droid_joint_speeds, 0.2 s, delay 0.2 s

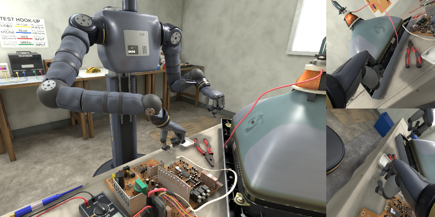R joints 45 31 -71 95 72 -57 -50, 455 -26 714, 14 -2 -99, -16 99 -4, 7, tips 17 32 106, 18 63 108, 6 44 74, -10 40 66, -22 39 60. L joints -17 18 -5 135 3 -61 15, 435 225 802, 32 1 -95, -95 5 -32, 0, tips 21 -44 80, 18 -47 124, 6 -44 75, -10 -40 66, -22 -39 60. Torso joints 645. Base. Camera 955 -409 1108, -78 53 -34, 55 83 2

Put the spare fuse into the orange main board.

[0.00, -0.05, -0.02, -0.03, -0.03, 0.01, 0.02, 0.93, 0.000, 0.000, 0.000, 0.000, 0.000, 0.000, 0.000, 0.000, 0.000, 0.000, 0.000, 0.000, 0.000, 0.000, 0.000, 0.00, 0.00, 0.00, 0.00, 0.00, 0.00, 0.00, 1.00, 0.000, 0.000, 0.000, 0.000, 0.000, 0.000, 0.000, 0.000, 0.000, 0.000, 0.000, 0.000, 0.000, 0.000, 0.000, 0.000, 0.000, 0.000, 0.00]
